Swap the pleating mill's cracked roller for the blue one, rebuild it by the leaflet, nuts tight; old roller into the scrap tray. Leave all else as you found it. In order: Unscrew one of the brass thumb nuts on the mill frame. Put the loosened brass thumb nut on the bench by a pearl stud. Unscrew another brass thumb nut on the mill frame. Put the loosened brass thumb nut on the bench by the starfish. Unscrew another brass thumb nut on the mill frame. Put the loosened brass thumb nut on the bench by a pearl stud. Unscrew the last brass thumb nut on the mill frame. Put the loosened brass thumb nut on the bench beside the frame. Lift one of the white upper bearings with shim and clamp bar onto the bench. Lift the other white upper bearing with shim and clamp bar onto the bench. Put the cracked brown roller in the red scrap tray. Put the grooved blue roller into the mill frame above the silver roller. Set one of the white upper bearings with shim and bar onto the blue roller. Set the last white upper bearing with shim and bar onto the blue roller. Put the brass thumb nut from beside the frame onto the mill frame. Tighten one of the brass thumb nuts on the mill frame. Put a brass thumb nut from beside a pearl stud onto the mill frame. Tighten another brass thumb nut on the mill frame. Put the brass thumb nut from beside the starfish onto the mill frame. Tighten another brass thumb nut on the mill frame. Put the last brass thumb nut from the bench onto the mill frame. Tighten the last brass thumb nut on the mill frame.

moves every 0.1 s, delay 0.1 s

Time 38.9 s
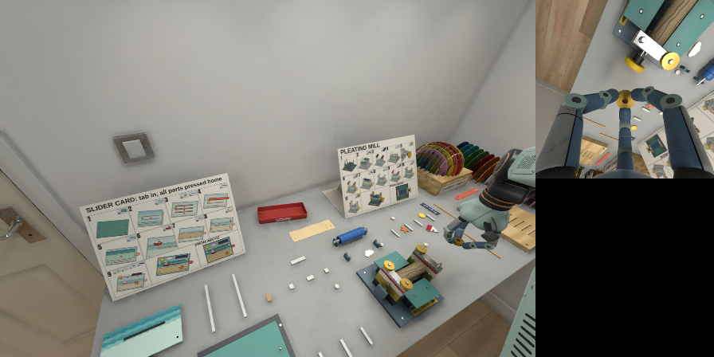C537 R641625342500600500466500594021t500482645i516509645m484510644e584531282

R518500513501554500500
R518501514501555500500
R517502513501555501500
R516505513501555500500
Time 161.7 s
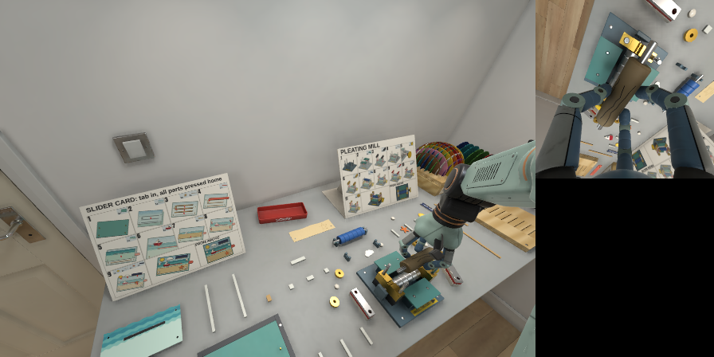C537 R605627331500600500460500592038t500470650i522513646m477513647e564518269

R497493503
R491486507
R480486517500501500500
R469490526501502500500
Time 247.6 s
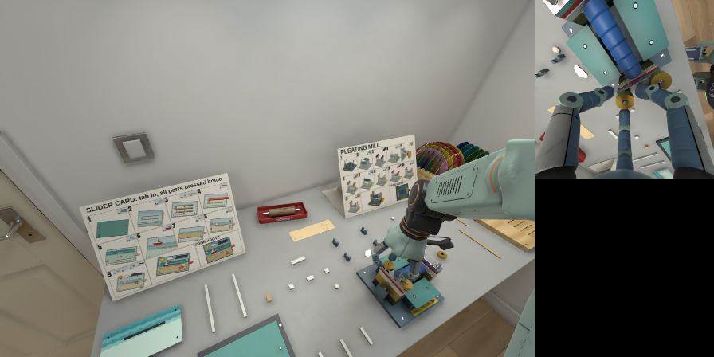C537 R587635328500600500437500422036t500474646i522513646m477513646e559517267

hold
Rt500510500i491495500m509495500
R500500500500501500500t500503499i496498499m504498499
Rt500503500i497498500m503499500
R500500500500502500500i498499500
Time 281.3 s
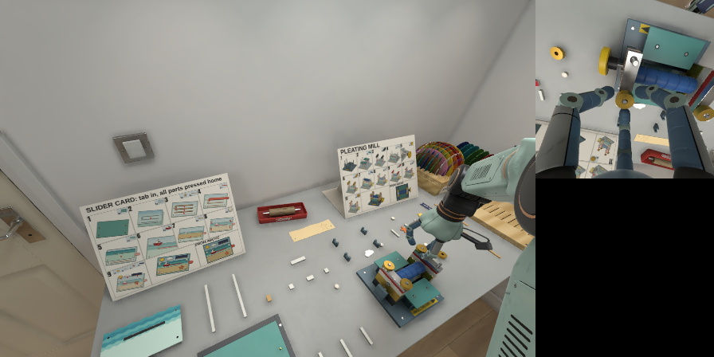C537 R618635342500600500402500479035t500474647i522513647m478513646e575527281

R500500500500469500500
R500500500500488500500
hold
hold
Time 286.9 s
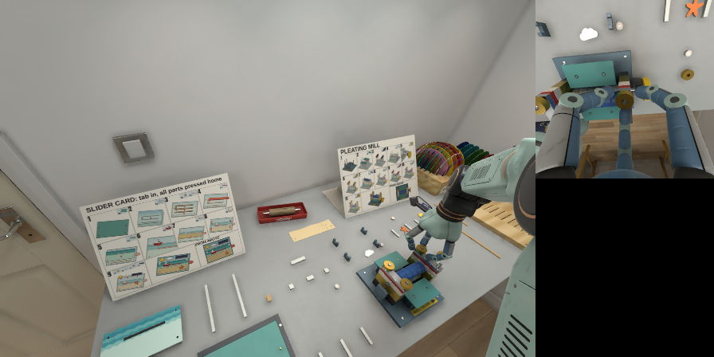C537 R618635342500600500600500499036t500474647i522513647m477513647e575527281

R500500500500448499500
R500500500500447499500
R500500500499447500500
R500500500499447500500
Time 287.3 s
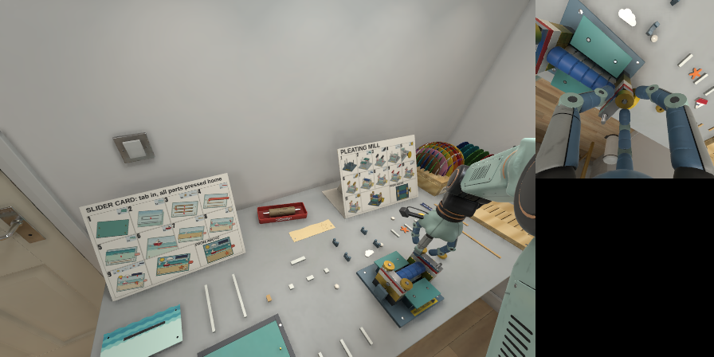C537 R618635342500600500578500562036t500474647i522513647m477513647e575527281

R500500500500446500500
R500500500500448500500
R500500500500448499500
R500500500500447499500
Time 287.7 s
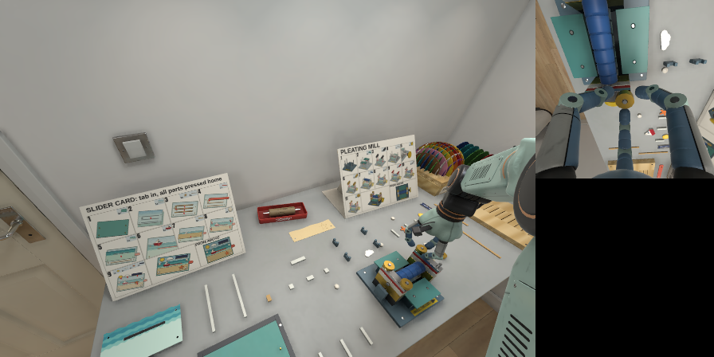C537 R618635342500600500500500600036t500474647i522513647m477513647e575527282

R500500500500448500500
R500500500500448500500
R500500500500447499500
R500500500500447499500
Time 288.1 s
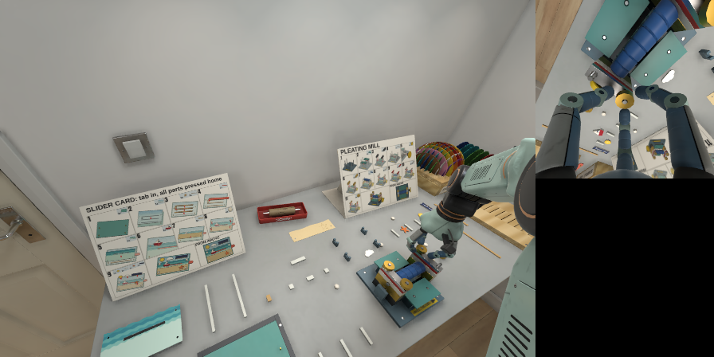C537 R618635342500600501436499577036t500474647i522513647m477513647e575527281

R500500500499448500500
R500500500499447500500
R500500500500447499500
R500500500500448499500
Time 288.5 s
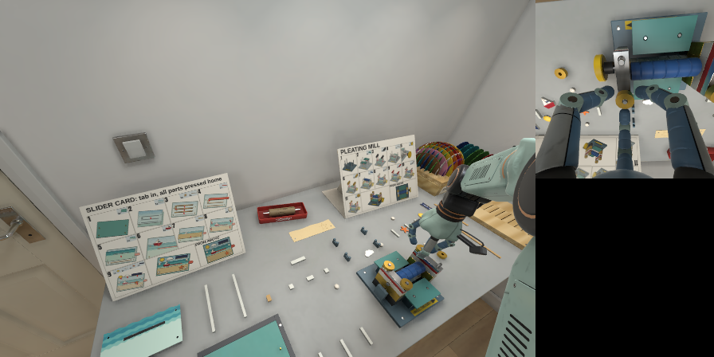C537 R618635342500600500400500509036t500474647i522513647m477513647e575527282

R500500500500447500500
R500500500500450500500
R500500500500470500500
R500500500500489500500
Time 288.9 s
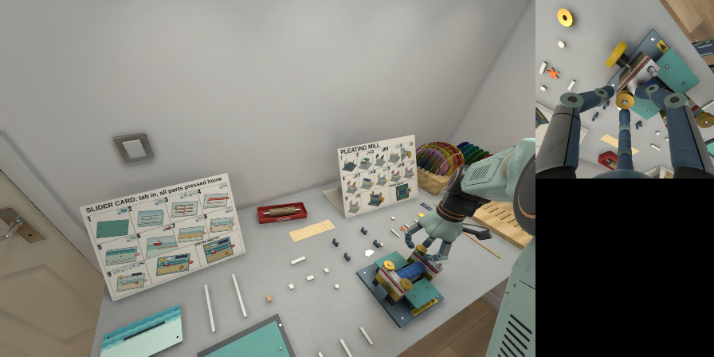C537 R618635342500600500420500441036t500474647i522513647m477513647e575527282

hold
hold
Rt500506500i495497500m505497500
R500500500500501500500
R500500500500502500500t500506500i495497500m505497500
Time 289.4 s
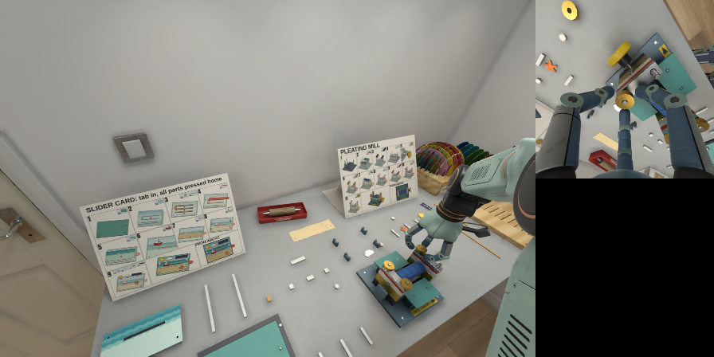C537 R618635342500600500422500437034t500475647i521513647m478513647e575527282

R500500500500502500500t500506500i495497500m505497500
R500500500500505500500t500503499i497498499m503498499
R500500500500509500500t500506497i492495496m508495496
R500500500500518500500t500510495i488493493m513492493
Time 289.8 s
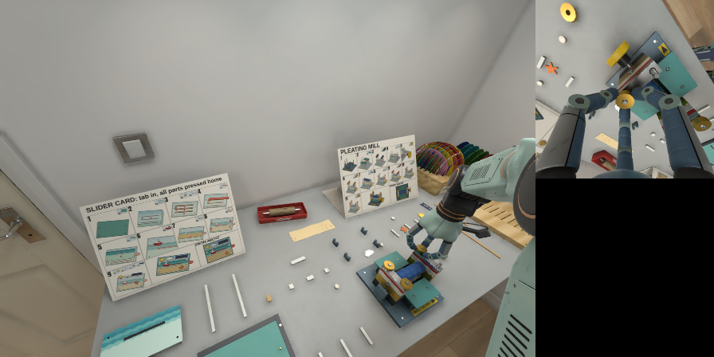C537 R618635342500600500418500443024t500481647i517510647m482511647e575527282

R500500500500529500500t500511494i487493492m513492492
R500500499500541500500t500510495
R500499499500550500500t500511495i486493493m513492493
R500499500500554500500t500512494i484492492m515491492
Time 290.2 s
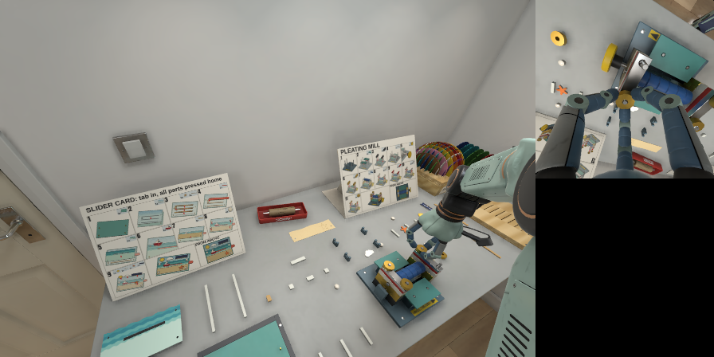C537 R618635342500600500401500488022t500482646i516509646m483510646e575527281

R500499500500554500500t500513494i483491491m517490491
R500499500500554500500t500514493i482490490m517489490
R500499500501554501500
R500499500501554501500
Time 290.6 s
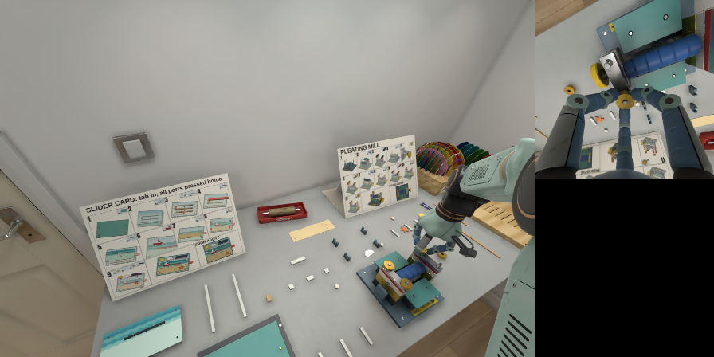C537 R618635342500600500417501556021t500482646i516509646m484509646e575527282

R500499500500554500500
R500499500500554500500
R500499500500554500500
R500498500500554501500
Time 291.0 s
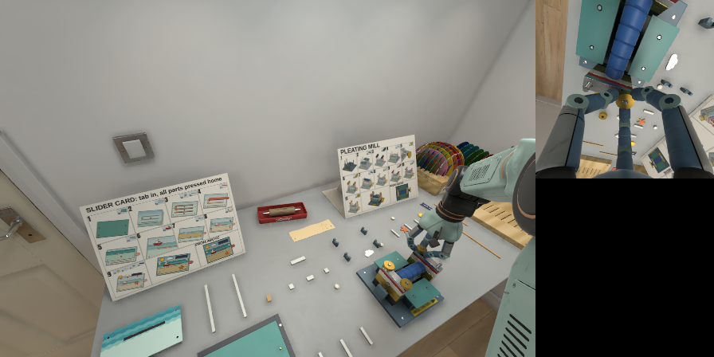C537 R618635342500600500484500599021t500482646i517509646m484509646e575527282

R500498500501554500500
R500499500501555500500
R500498500501554500500i481491489
R500498500500554501500
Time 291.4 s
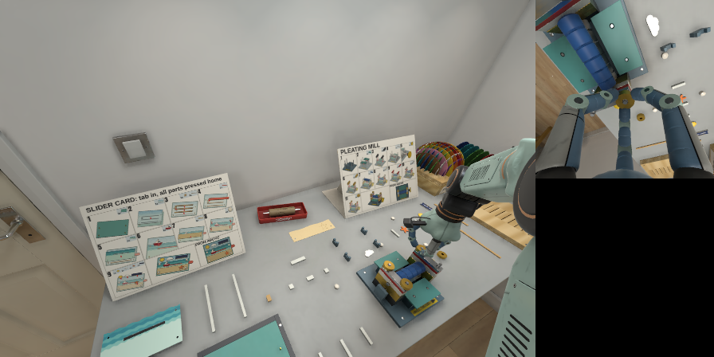C537 R618635342500600500561500579021t500482646i517509646m484509646e575527282

R500499500500554501500
R500498500500554500500
R500498500500554500500
R500498500501554500500
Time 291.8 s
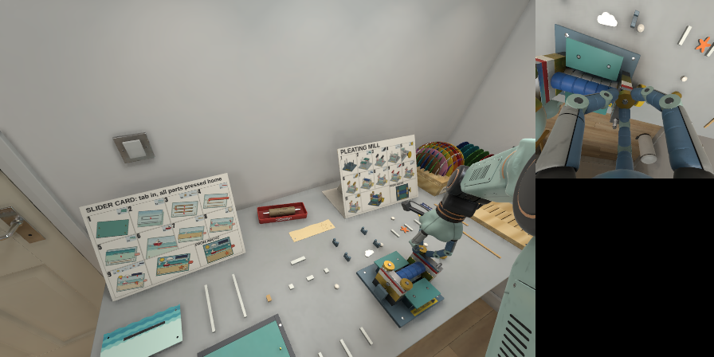C537 R618635342500600500600500500021t500482646i516509646m484509646e575527282

R501498500501554500500
R501498500500554500500
R501498500500554500500
R500498500500554500500i481491490m517491491
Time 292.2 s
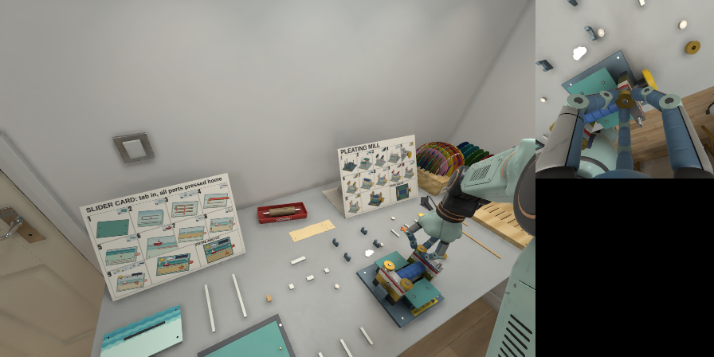C537 R618635342500600500576500435021t500482646i516509646m484509646e575527282

R500498500500555500500
R501498500500555500500
R501498499500550500500
R500498499500531500500
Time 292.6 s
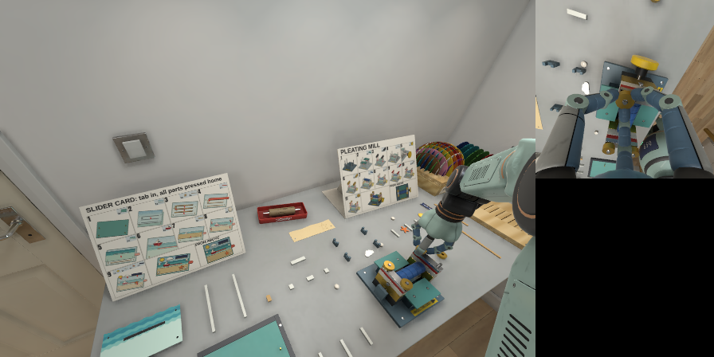C537 R618635342500600500505500400021t500482646i516509646m483509646e575527282

R500498499500511500500
hold
Rt500513494i484492491m516492491
Rt500510495i487493493m513494493
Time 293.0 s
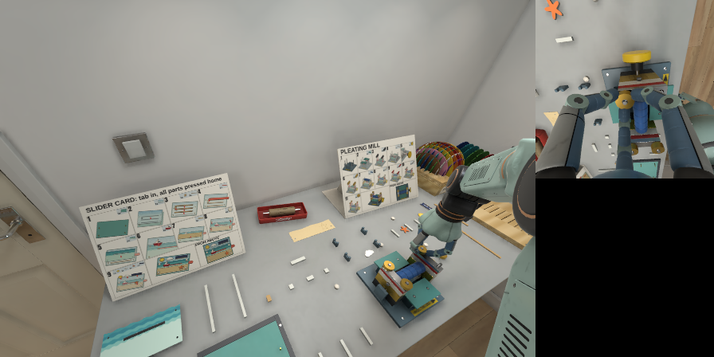C537 R618635342500600500477500403021t500482646i516509646m483509646e575527282

Rt500503499i495498498m505498498
R500499499500498500500t500499500i501501500m499500500
R500499500500494500500t500497500i503502500m497501500
R500500500500489500500t500496500i504503500m496502500
R500500500500473500500t500494500i505503500m496503500
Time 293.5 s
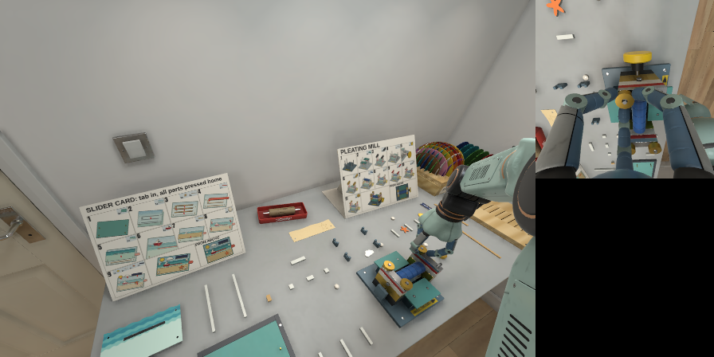C537 R618635342500600500483500401027t500479646i518511646m481510647e575527282

R500500500500457500500t500496500
R500500500500450500500i502501500
R500500500500449499500
R500501500500448499500
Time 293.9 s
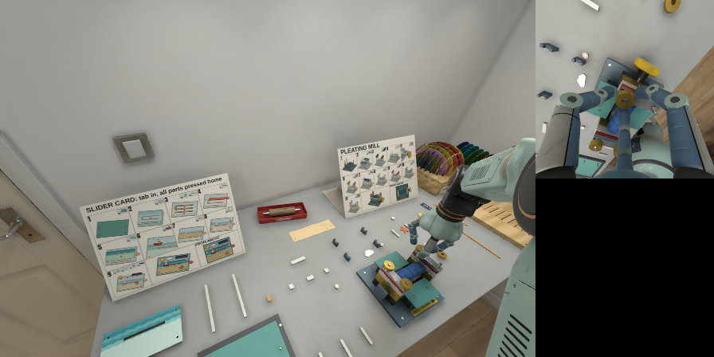C537 R618635342500600500544500410036t500474646i522513646m477513647e575527282

R500500500500448500500
R500500500500449500500
R500500500500450500500
R500500500499449500500
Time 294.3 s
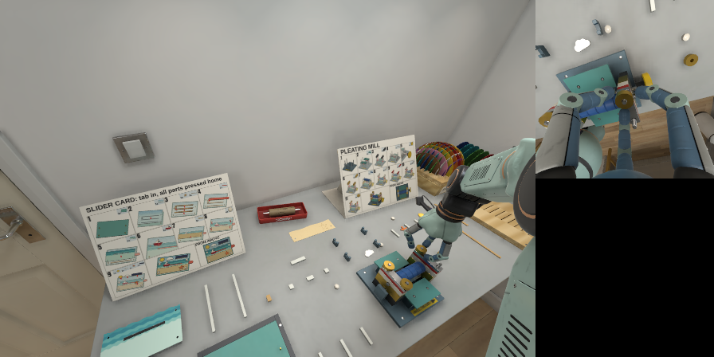C537 R618635342500600501594500466036t500474646i522513646m477513647e575527281

R500500500499448500500
R500500500500448500500
R500500500500449500500
R500500500500449499500
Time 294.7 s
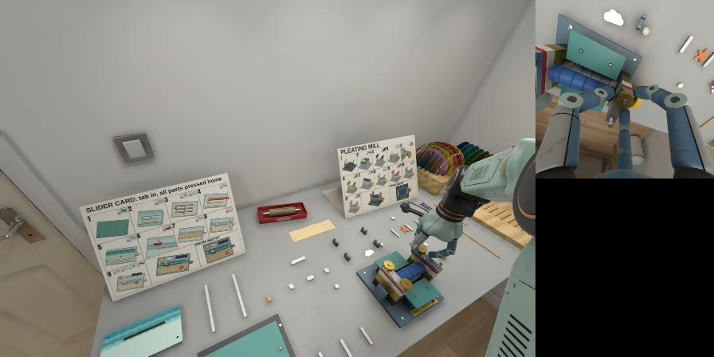C537 R618635342500600500591500542036t500474646i522513646m477513647e575527282

R500500500500449499500
R500500500500449500500
R500500500499449500500
R500500500499449500500
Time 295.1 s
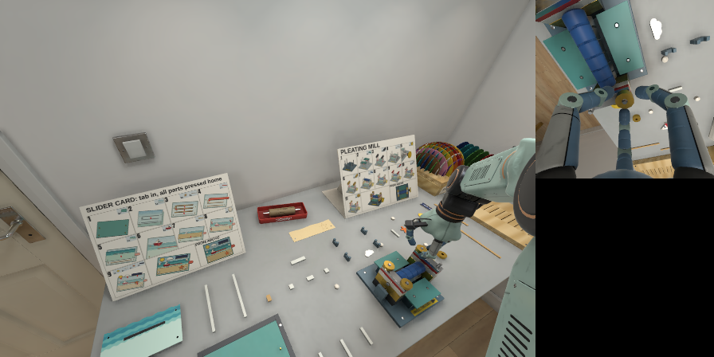C537 R618635342500600500536500593036t500474646i522513646m477513647e575527282

R500500500500449500500
R500500500500449500500
R500500500500449499500
R500500500500448499500
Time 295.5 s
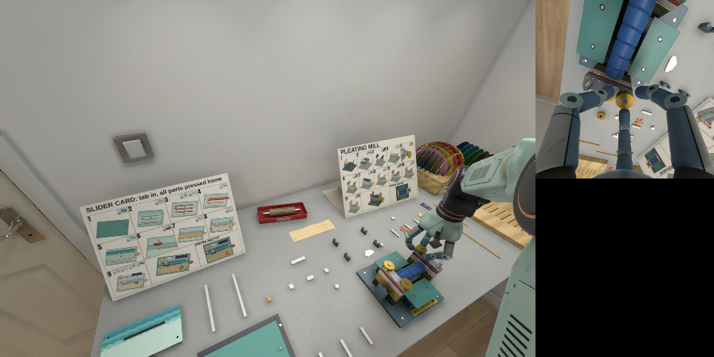C537 R618635342500600500453500588036t500474646i522513646m477513647e575527282

R500500500500452500500
R500500500500471500500
R500500500500489500500
hold
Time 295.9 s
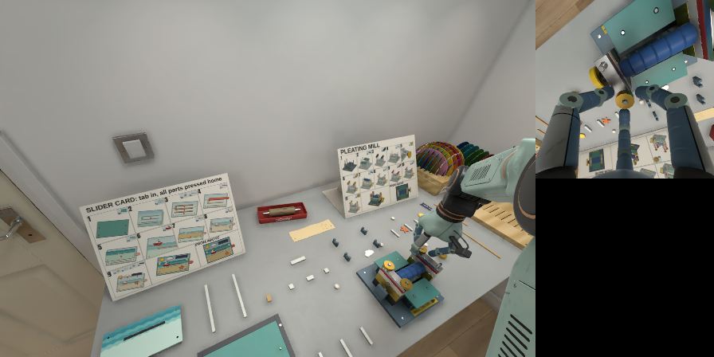C537 R618635342500600500418500558036t500474646i522513646m477513647e575527282

hold
Rt500506500i495497500m505498500
Rt500510500i492495500
Rt500505500i496497500m505498500
Rt500502500i496497500m505497500
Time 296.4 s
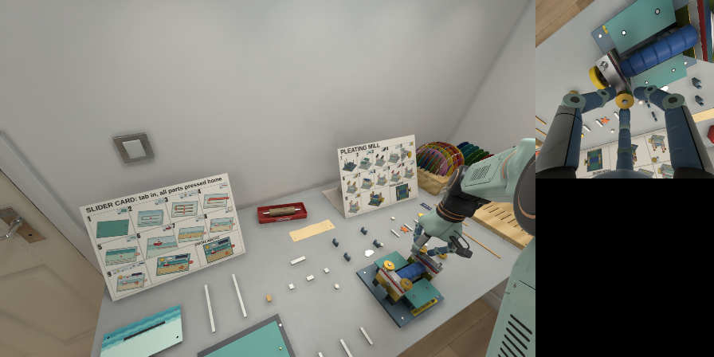C537 R618635342500600500418500557027t500479647i519511647m480511647e575527282

Rt500499500i500500499m505497500
Rt500509496i489494495m509494495
Rt500516492i481489489m517490489
Rt500518491i479488488m518489488
R500500500500502500500t500516492
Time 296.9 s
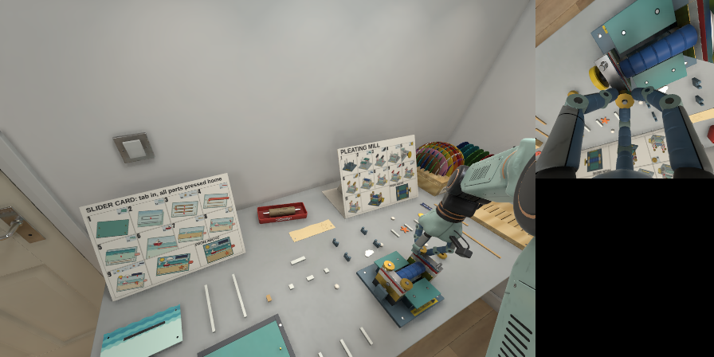C537 R618635342500600500418500557021t500482646i516509646m484509646e575527282

R500499500500509500500t500516493
R500499500500519500500
R500499500500534500500
R500499500500548500500
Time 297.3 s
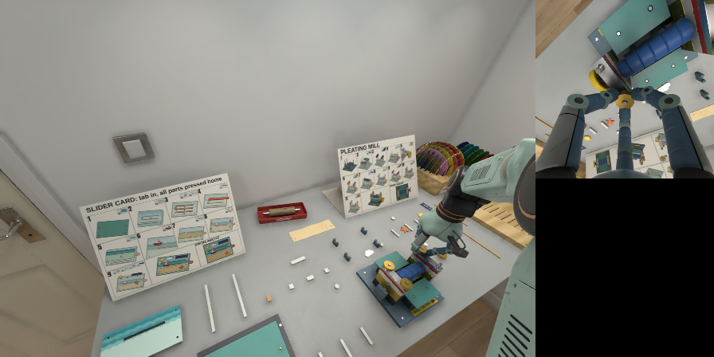C537 R618635342500600500427500568021t500482646i516509646m484510646e575527282

R500500500500554500500t500517492i479489488m519488488
R500500500500555500500t500519491i476488486m521486486
R500499500500556500500t500521489i474486483m524485484
R501499500501556500500t500521488i473485482m525484482
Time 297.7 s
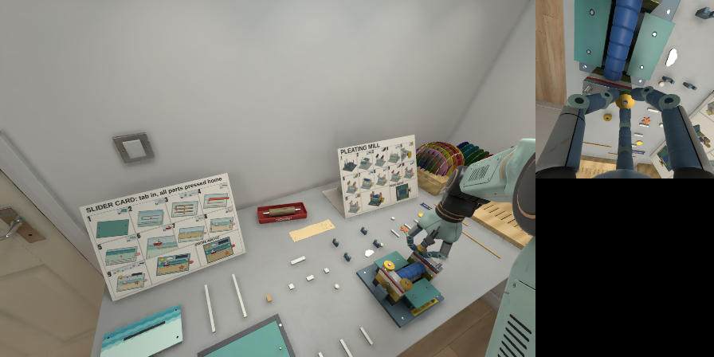C537 R618635342500600500494500600020t500483646i516509646m484510646e575527282

R501499500501555500500
R501499500501555501500i472486482
R501499500500555501500
R501499500500553500500
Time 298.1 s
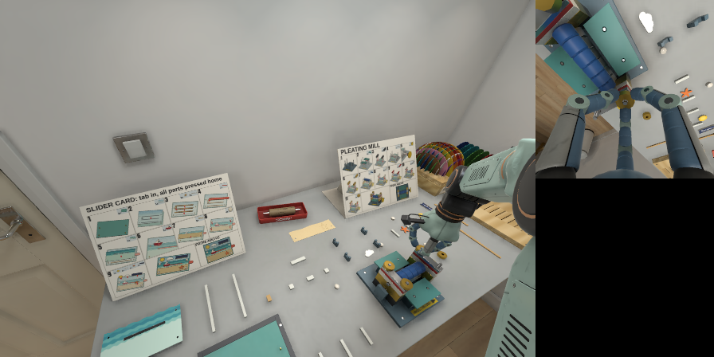C537 R618636342500600500571500571020t500483646i517508646m485510646e575527282

R501499500500545500500
R501499500501536500500
R501499500500528500500
R501499499500522500500
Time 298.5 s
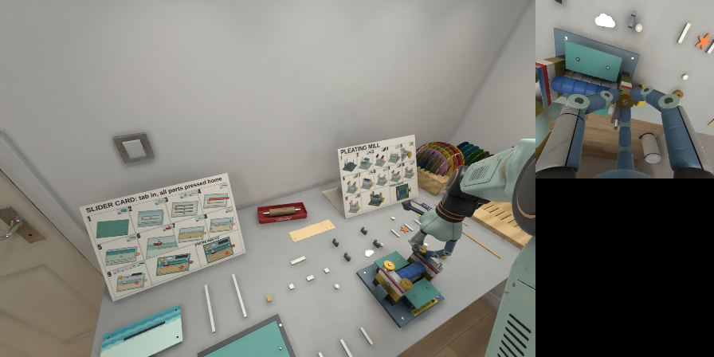C537 R618636342500600500599500511020t500483646i516508646m484510646e575527282

R501499499500519499500
R501499499500518499500i472488482
R500499500500518500500m523483483
R501499500500518500500
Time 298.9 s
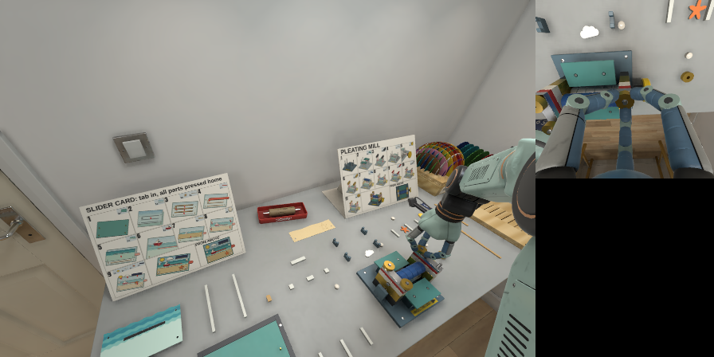C537 R618636342500600500598500480020t500482646i517507646m485510646e575527282

R501499499500519500500
R500499499500519500500
R500499499500519500500i470491482m522480483
R500499499500519500500
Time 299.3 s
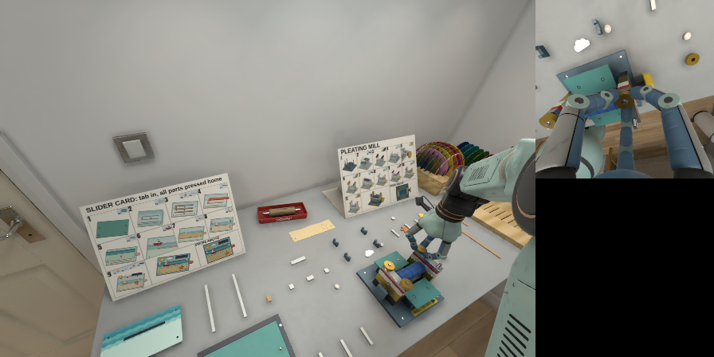C537 R618636342500600500589500454020t500483646i517506646m486512646e575527282

R500499500500519500500i469492482m520478483
R500499500500519500500
R501499500500518500500m518477483
R501499500500519500500
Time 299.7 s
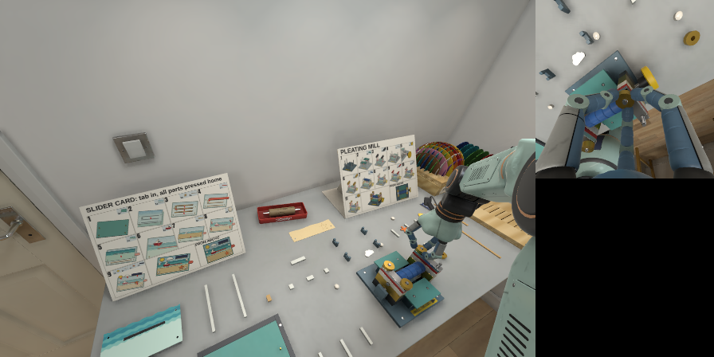C537 R618636342500600500573500431020t500482646i516509646m488513645e575527282

R500499500500519500500t501522488i471490482m517476483
R500499500500519500500
R500499500500517500500t501522488m516473483
R501499500500515499500
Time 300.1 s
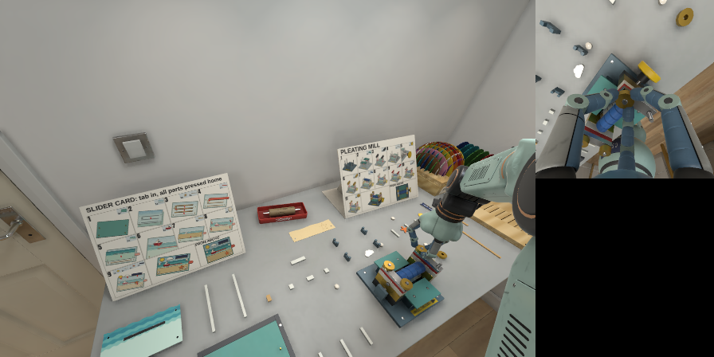C537 R618636342500600500552500414020t500482646i516508646m489514645e575527282

R500499500500513500500t501523488i470493483m514470484
R498499499500511500500t501523487i474495484m515469482
R497499499500507500500t501523487i475496485m515468481
Rt501523487i475498486m515467481
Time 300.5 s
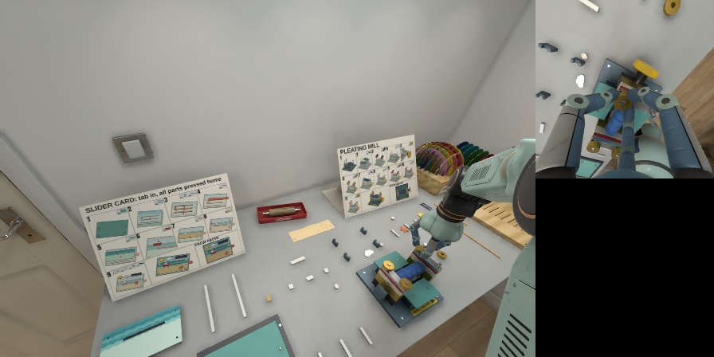C537 R619636342500600500535500406018t500482646i513505645m488515645e575527282

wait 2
Rt501512494i488497494m511483491
Rt500501500i500499500m501500500
Rt500498500i502501500m498501500
Rt500496500i502503500m495501500
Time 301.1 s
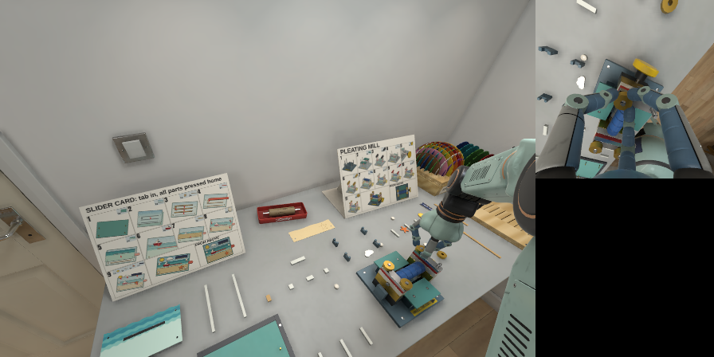C537 R619636342500600500533500405020t500481646i515505645m489516645e575527282

Rt500490499i508508499m489502500
Rt500489500i511510500m486503501
Rt500493500i510510500m490500501
Ri505505501m495498500
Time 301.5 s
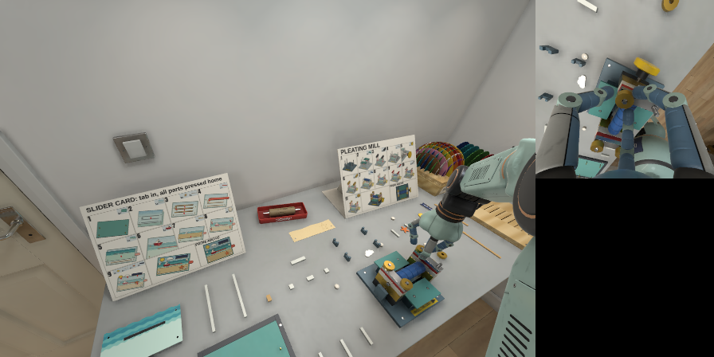C537 R618635342500600500532500405038t500472646i523511645m479518646e575527282

R500495500i501501501m498497500
R500488500
R502481500
R504477501500498500500
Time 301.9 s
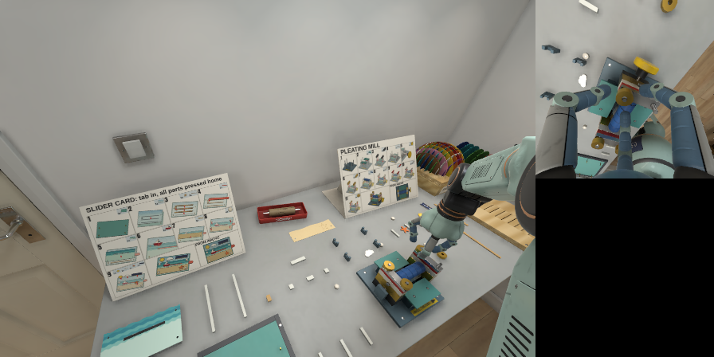C537 R618632342500600500532500405046t500469646i527516646m474516646e574526280

R513480504500489500500
R528486509499475500500
R540493513499463500500
R547498515500455500500
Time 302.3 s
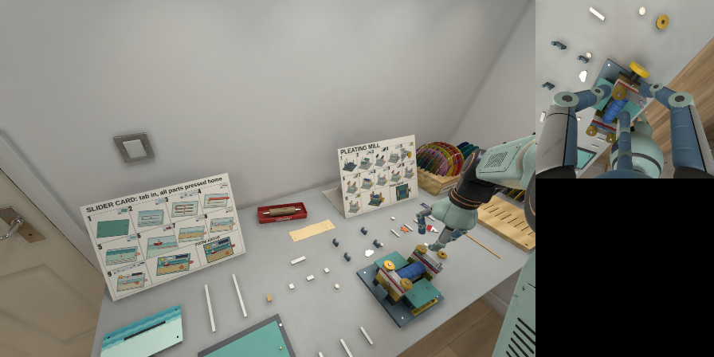C537 R625624344500600500549500413046t500469646i527516647m473516646e577527281

R550501516500451500500
R550503516500450499500
R545510514500453499500
R537520512500457499500
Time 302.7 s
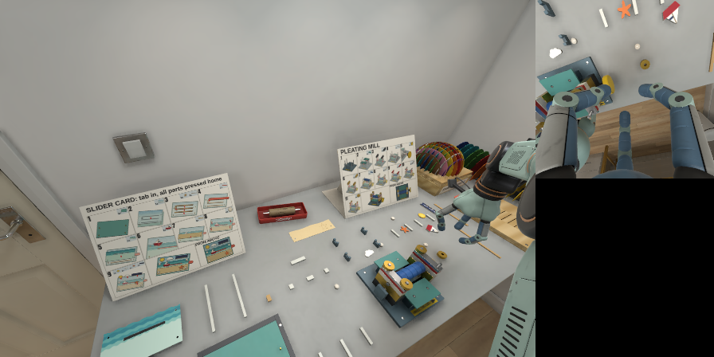C537 R645624351500600500594500466046t500469646i527515647m473516646e590538288

R524533508500469500500
R513544504501484500500
R505549502501495499500
R501549500
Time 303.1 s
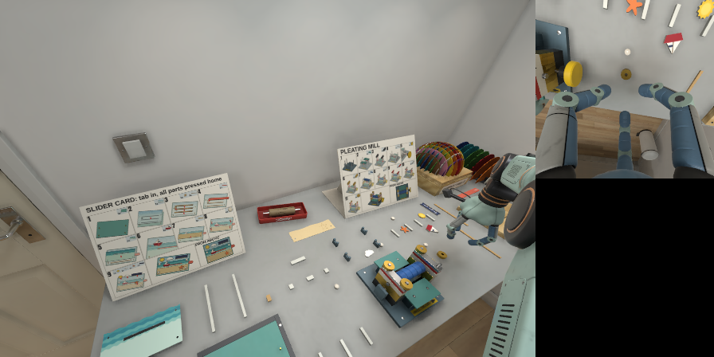C537 R657638354499600500599501511046t500469646i527515647m473516646e599551294

R499541500
R500529500
R500516500
R500507500
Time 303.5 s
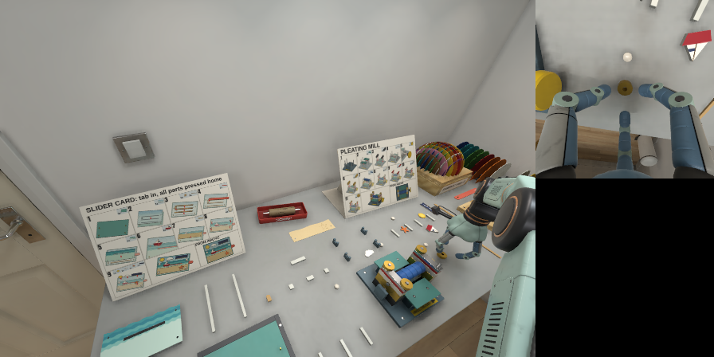C537 R657655354500600500599500512046t500469646i527515647m473516646e602557297

hold
hold
R499505500500504500500t500505500i495497500m504497500
R499511500500508501500t500511500i490494500m509494500
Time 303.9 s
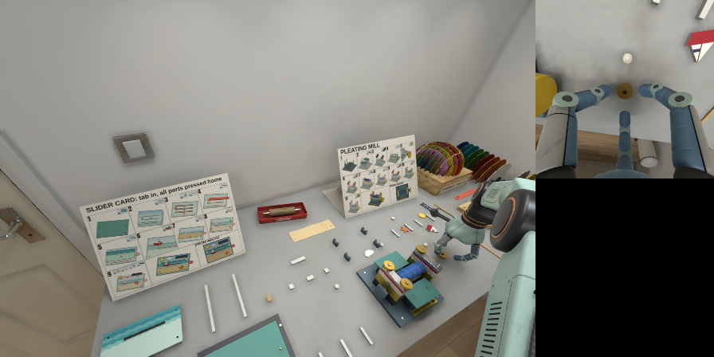C537 R657657354500600500599500512046t500469646i527515647m473516646e602558297

R500514501500510501500t500511500i490494500m510494500
R501513501500509500500t500510500i491495500m509495500
R500508501500506500500t500504499i494497498m505497498
Rt500508496i489494494m510494495
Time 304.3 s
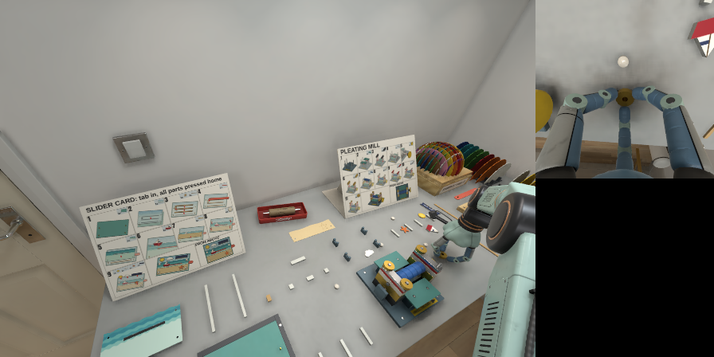C537 R657662355499600500600501499024t500480647i518510647m482510647e603561299

Rt500513493i482490489m517491490
Rt500513493m517491490
Ri483490490
Rt500512494
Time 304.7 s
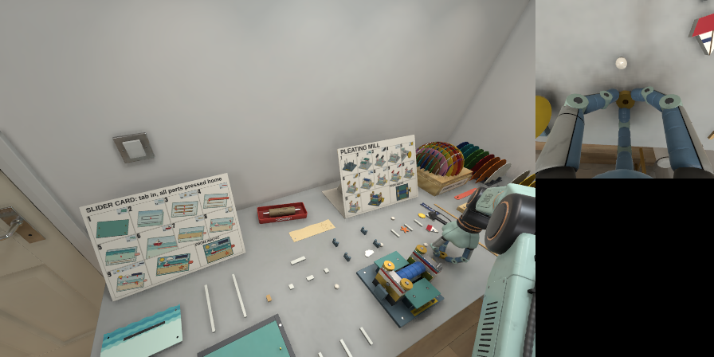C537 R657663355499600500600501497021t500482645i516510646m483509645e603561299

R500499500
R500497500
R500491500
R500483500
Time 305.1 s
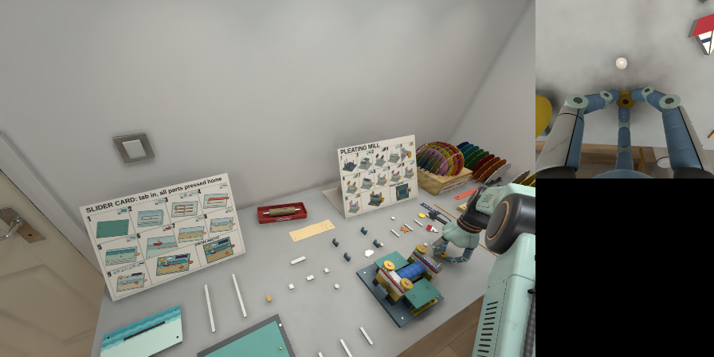C537 R657662355499600500600501497021t500482645i516510646m483508645e603560298

R500472499
R500462499
R500454500i483489490m517493491
R499450500500498500500
